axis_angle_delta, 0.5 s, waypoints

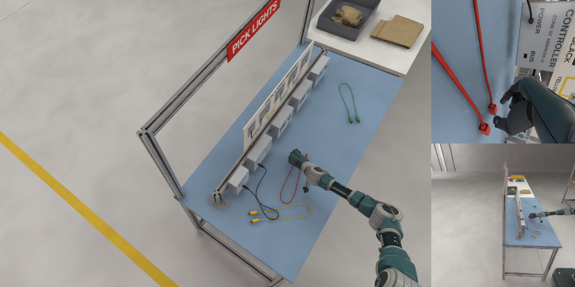R 537 -648 880, 14 -78 -61, 98 18 0, 15, tips 15 26 125, 15 68 125, 6 43 74, -10 41 66, -21 39 60. Base. Camera 406 111 2252, 35 -37 -86, -82 -56 -9

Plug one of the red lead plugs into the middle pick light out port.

position: 0.0 0.0 -1.9; rotation: -0.51 -0.85 -0.15 0.1; gripper: 1.4; thumb: 0.0 0.0 -0.1; index: 0.0 0.0 0.0; middle: 0.0 0.0 0.0; ring: 0.0 0.0 0.0; little: 0.0 0.0 0.0
base: 0.0 0.0 0.0
